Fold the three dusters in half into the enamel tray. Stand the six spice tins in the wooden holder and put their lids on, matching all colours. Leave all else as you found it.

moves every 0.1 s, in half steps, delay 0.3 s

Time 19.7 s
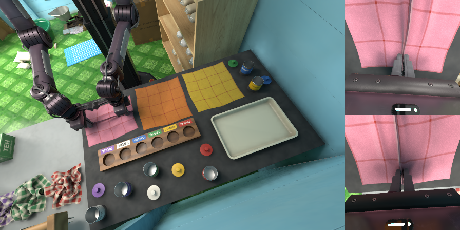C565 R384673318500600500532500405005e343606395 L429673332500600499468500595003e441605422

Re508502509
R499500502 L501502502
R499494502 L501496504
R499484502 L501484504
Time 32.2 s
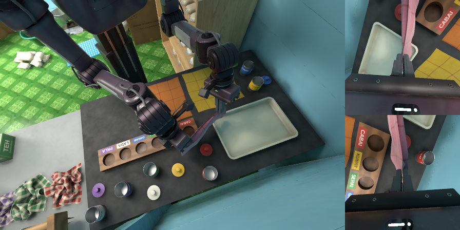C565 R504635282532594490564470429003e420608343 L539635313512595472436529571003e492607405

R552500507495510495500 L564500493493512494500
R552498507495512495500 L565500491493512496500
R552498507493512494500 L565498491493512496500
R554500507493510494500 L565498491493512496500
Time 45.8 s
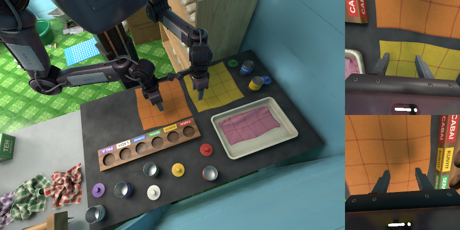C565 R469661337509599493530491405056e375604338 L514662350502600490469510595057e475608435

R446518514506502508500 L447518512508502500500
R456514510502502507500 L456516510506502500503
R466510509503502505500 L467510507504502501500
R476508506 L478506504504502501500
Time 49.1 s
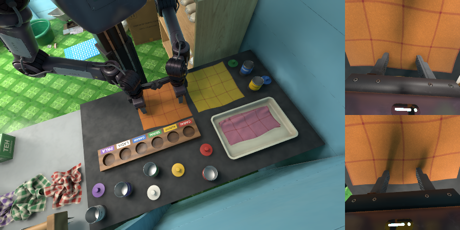C565 R450673341500600500528500404059e364598352 L495673354501600500472500596060e484607441

hold
hold
L499504502
R500504500500500500495 L499504502500500500496
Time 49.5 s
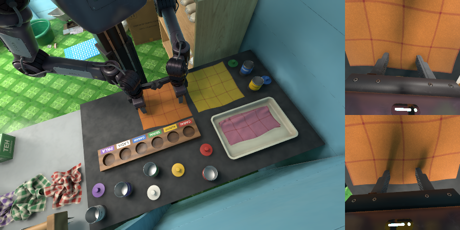C565 R449673341500600500528500404056e364598352 L495673354500600500472500596059e484607441

hold
hold
hold
R498504501500500500495 L499504502500500500495
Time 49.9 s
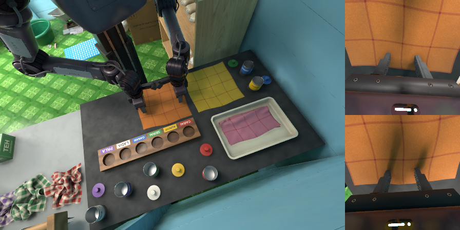C565 R450673341500600500528500404051e364598352 L495673354500600500472500596052e484607441

hold
hold
hold
R498504501500500500496 L499504502500500500495
hold
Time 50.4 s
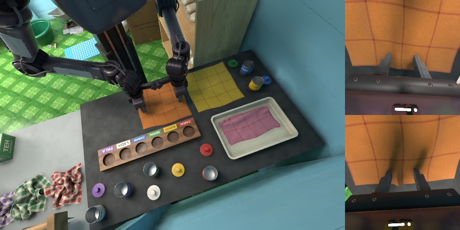C565 R450673341500600500527500404047e364598352 L495673354500600500472500596048e484607441

hold
hold
R499504502500500500494 L499504502500500500495
hold
hold
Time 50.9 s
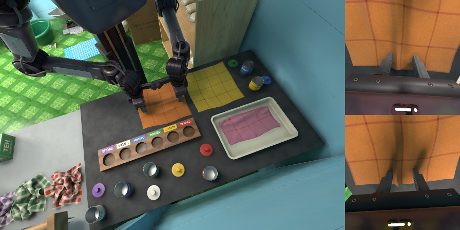C565 R449673341500600500527500404044e364598352 L495673354500600500472500596044e484607441

hold
R498504501500500500496 L499504502500500500495
hold
hold
hold
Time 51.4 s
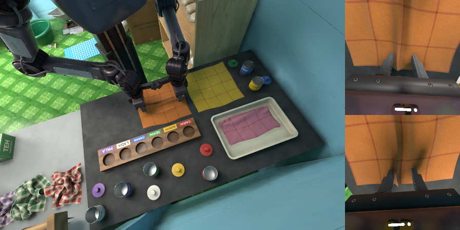C565 R450673341500600500527500404036e364598352 L495673354500600500472500596036e484607441

R500504500500498500495 L499504502500500500495
hold
R498504501500500500500
hold
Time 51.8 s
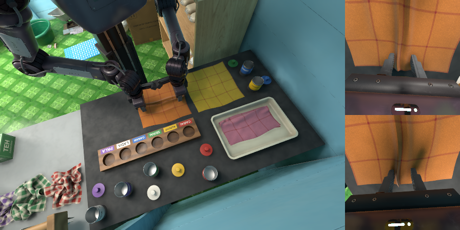C565 R450673341500600500528500404032e364598353 L495673354500600500472500596031e484607441

R499504502500500500495 L500504500500498500495
hold
L499504502500500500500
hold
R498504501500500500495 L499504502500500500496
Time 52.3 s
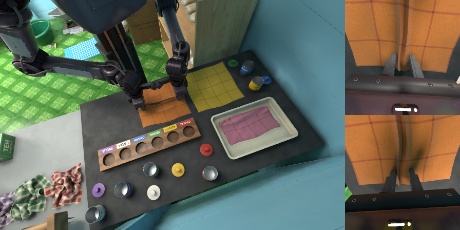C565 R450673341500600500528500404028e364598353 L495673354500600500472500596027e484607441

hold
hold
hold
R498504499500500500495 L499504502500500500494
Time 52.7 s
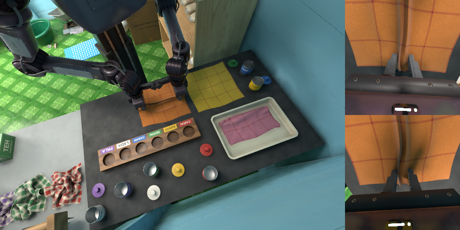C565 R450673341500600500527500404024e363598353 L495673354500600500472500596024e484607441

hold
R499504502
hold
R498504501499498502496 L499504502500500500496
hold
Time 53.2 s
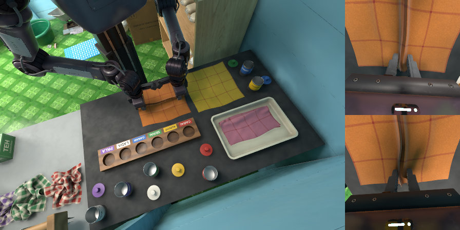C565 R450673341500600500527500404019e364598353 L495673354500600500472500596019e484607441

R499504502500500500500
hold
R498504499500500500494 L500504500500500500494
hold
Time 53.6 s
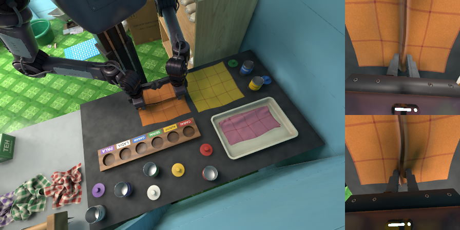C565 R450673341500600500528500404016e364598352 L495673354500600500472500596016e484607441

L499504502
hold
R498504501500500500497 L499504502500500500497
L499504502500500500506
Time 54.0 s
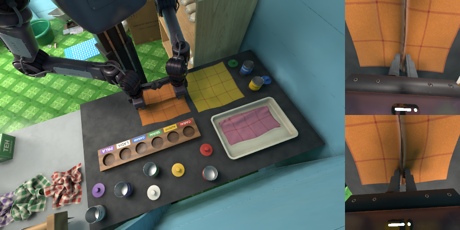C565 R450673341500600500528500404011e364598352 L495673354500600500472500596011e484607441

hold
hold
R498504501500500500497 L499504502502500501497
hold
R498504501500500500504
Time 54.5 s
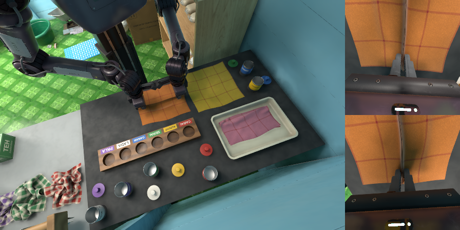C565 R450673341500600500528500404007e364598352 L495673354500600500472500596007e484607441

hold
hold
L499504502500500500504
R498504501500500500495 L499504502500500500495
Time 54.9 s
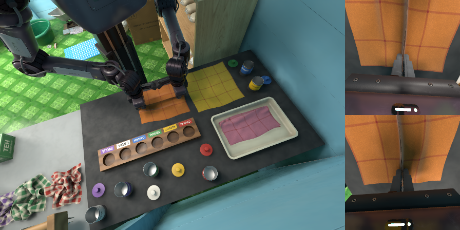C565 R450673341500600500528500404004e364598352 L495673354500600500472500596003e484607441

hold
hold
hold
hold
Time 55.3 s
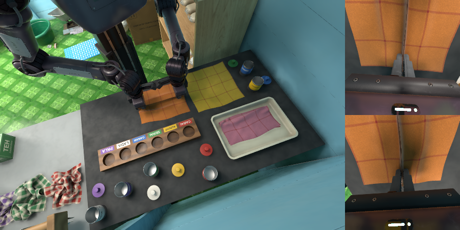C565 R450673341500600500528500404005e363598353 L495673354500600500472500596004e484607441

hold
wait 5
Re497500495
Re495498488
Re495498488
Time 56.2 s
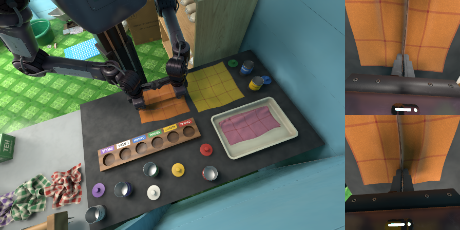C565 R450673341500600500528500404003e363598353 L495673354500600500472500596003e484607441

Re496498491
hold
Re503500490
hold
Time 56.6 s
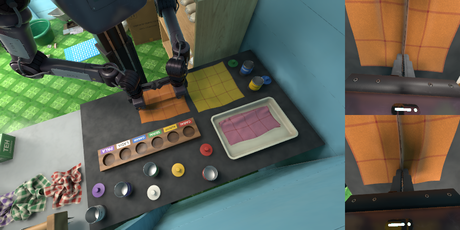C565 R450673341500600500528500404003e362597349 L495673354500600500472500596003e484608441

Re508504488
Re511506482
Re515508469
Re520512460
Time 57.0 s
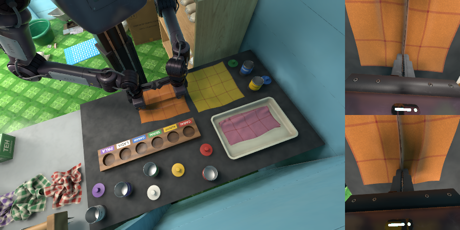C565 R450673341500600500528500404003e362597348 L495673354500600500472500596003e484607441

Re527514449
Re533518437
Re539520422
R494504498e541518430
Re537512444
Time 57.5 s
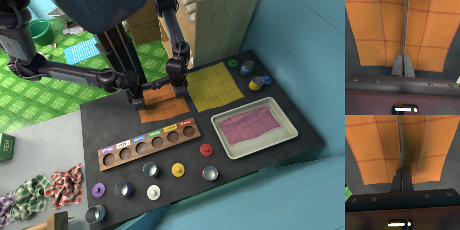C565 R450673341500600499528499404003e363598345 L495673354500600500472500596003e484608441

Re529506456
Re526502451
Re527496441
Re527492435
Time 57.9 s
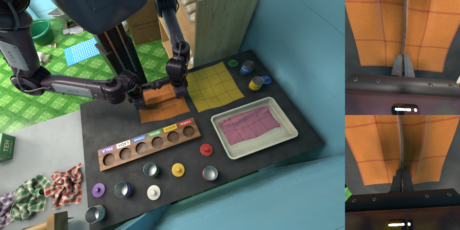C565 R450673341501600500528500404003e370601332 L495673354500600500472500596003e484607441

Re530486432
Re528486439 L499502502
R494498500 L499498502
R494492500e507498496 L499492502
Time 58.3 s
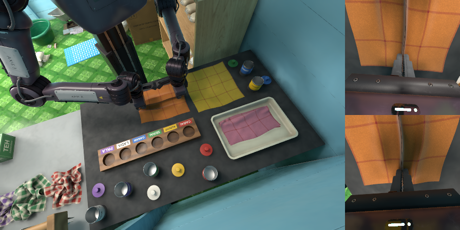C565 R450673341501600500528500404003e376599318 L495673354500600500472500596003e484607441

R498484501e509504505 L499484502
R505478504e521502491 L501478504
R510474507501498498500e547482438 L501476504
R501472502500500500500e558462404 L502472501498498499500
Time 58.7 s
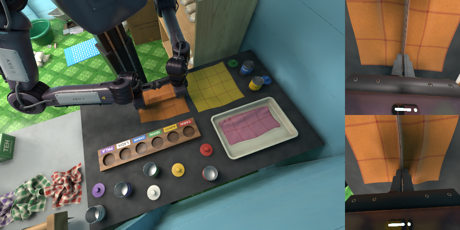C565 R450671341500600500528500404003e378599315 L495671354500600500472500596003e483607441

R495472496498502499500e549462422 L506470502499498498500
R502466501499500498500e547464438 L507464504499500498500
R509462505499500496500e556460441 L509460507497500495500
R513458506498500493500e561456445 L513458506495500495500
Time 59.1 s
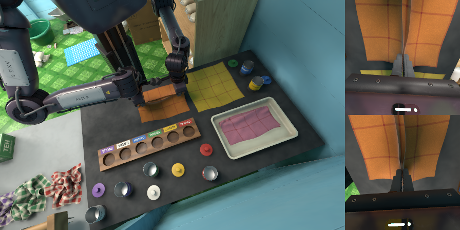C565 R451665341502600499528499404003e388593300 L496665354501600499472501596003e480607441

R515456506496500493500e567452448 L517456507495500495500
R519454505496500493500e575448455 L519454505495500495500
R524454505496498491500e577444462 L523454507496500493500
R527456506496498491500e579444471 L529456506496500491500
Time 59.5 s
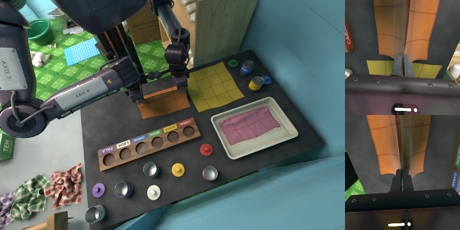C565 R453656342507600498527496404003e401583288 L499656355504600497472504596003e477606443

R536460504496500493500e578448483 L538460505496500491500
R545466504496500493500e575452492 L547466503494498490500
R547470503496498493500e571450497 L549470504494498490500
R549470502494498492500e571444497 L551470504496500491500
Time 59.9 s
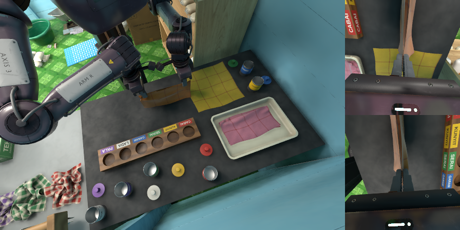C565 R460646342514599495527491404003e418571281 L505646356510599494472509596003e476606443

R549470502494500492500e562452503 L549470502496498491500
R548472501496500493500e545466509 L550472500494498490500
R546474499496498493500e536464504 L549476497494500492500
R548480491496498493500e532454503 L548480493495500495500
